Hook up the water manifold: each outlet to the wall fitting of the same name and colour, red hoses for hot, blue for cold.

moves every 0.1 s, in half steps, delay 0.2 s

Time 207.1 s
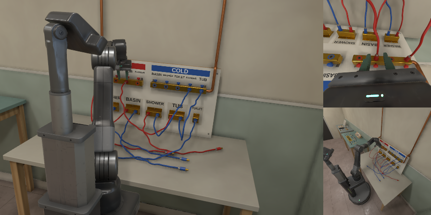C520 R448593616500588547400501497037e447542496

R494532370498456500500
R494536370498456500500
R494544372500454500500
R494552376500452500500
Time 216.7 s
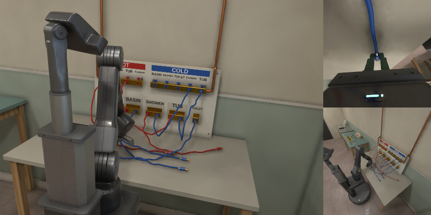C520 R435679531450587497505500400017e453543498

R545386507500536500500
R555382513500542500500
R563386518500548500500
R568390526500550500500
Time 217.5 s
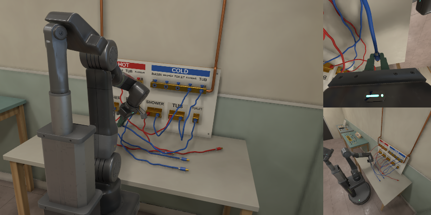C520 R458632538457586526448500415017e453533450

R582410553500540498500
R586416559500540500500
R588422565500542500500
R591430570500544500500
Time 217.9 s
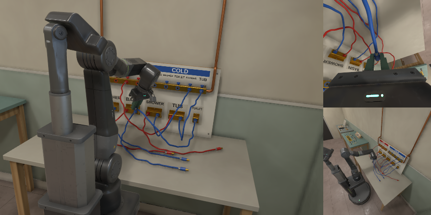C520 R476612549468587538424500435017e452533448

R593438576502546498500
R595452582502546498500
R596464588500548500500
R598478592500550500500
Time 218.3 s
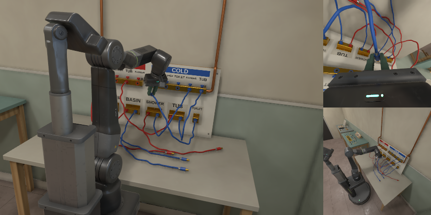C520 R497597565482587546407500464017e456533458

R594490594502550498500
R586510593502546498500
R574530590502540498500
R553542575502530498500
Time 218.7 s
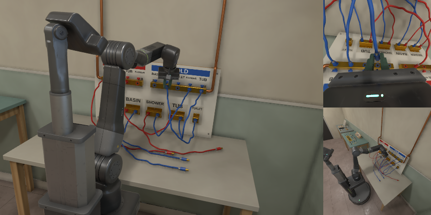C520 R518593585500587550400500500017e465536476

R534542560500520500500
R521528549500512500500
R513514543
R508504532
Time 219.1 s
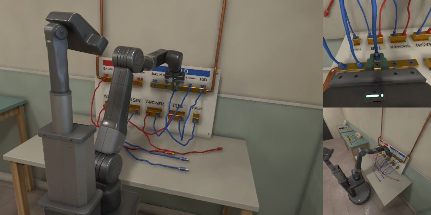C520 R529601601510587548402499520017e472542493

R503500522
R501498512
R500498506
R500498502
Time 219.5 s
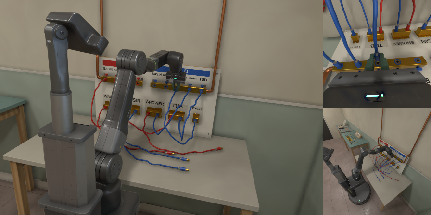C520 R531603608510587549402500522017e474546500

hold
hold
R498498498
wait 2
R496498498
hold
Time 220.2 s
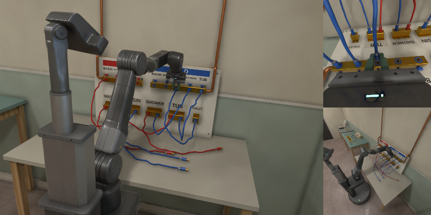C520 R531603608510587549402500521017e474547502

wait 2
R500498500500502500500
R500498504
R501498508498502498500
R503500510
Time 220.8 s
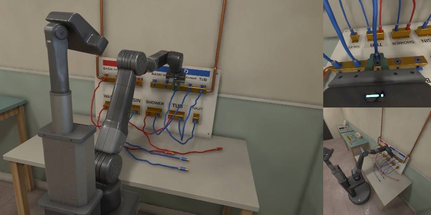C520 R531603609511587549402500522017e474547502

R503500510500502500500
R503498510
R501498508
R501498508
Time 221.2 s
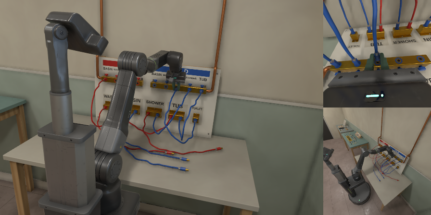C520 R531603611512587548403500523017e475548504

R503498510
R503498510
R501498510
R501498510
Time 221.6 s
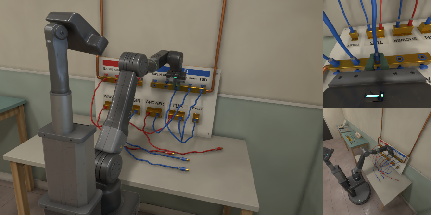C520 R532603613512587548403500524017e476550506

R501498512
R501500514
R501500514
R503502518
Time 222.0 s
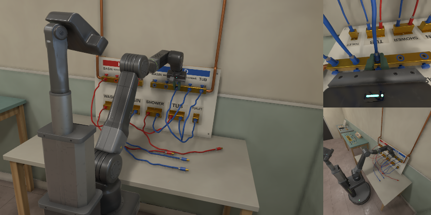C520 R532603615512587547403500524017e476551509

R503502520
R504504524
R504504526
R504504526
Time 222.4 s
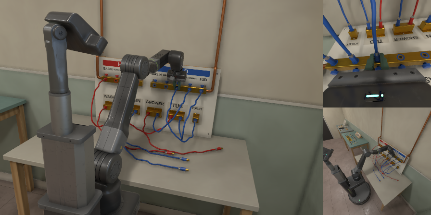C520 R533603616511588547403500524017e477553511

R506504530506500498500
R506504536
R500504506500500500500
hold
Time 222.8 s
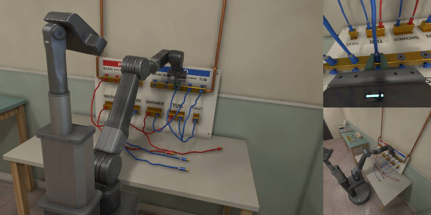C520 R533603617511588545403500523017e478554512

hold
hold
hold
hold
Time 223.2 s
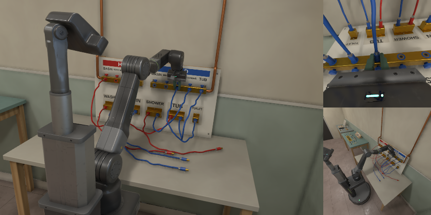C520 R533603617511589545403500523017e478554512

R498502504500500500500
R498502502
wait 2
R500500496500500500520
R500498494
R499496492
R499492492
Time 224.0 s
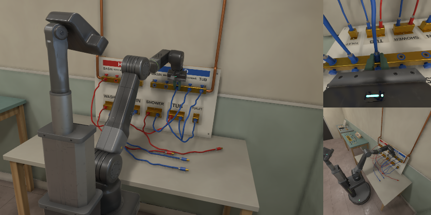C520 R533603617511589545403500523017e478554512

R497484490500504500500
R495474482500508500500
R490454465500514500500
R486442443500522500500
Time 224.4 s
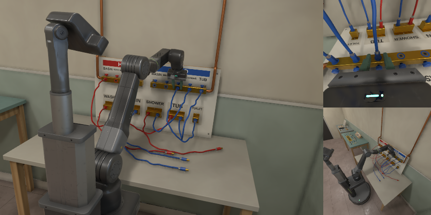C520 R533601615512589545403500525037e477553511

R482454411500532500500
R479476383500540500500
R478496369502542500500
R480512367502540500500
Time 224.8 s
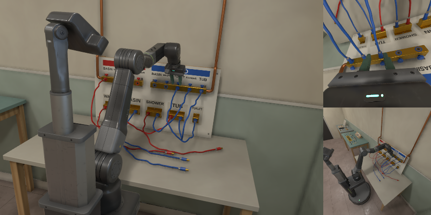C520 R530592600520589542410500544037e472545499

R482528369500542500500
R486540371498544498500
R488550373498544498500
R492558376500542500500
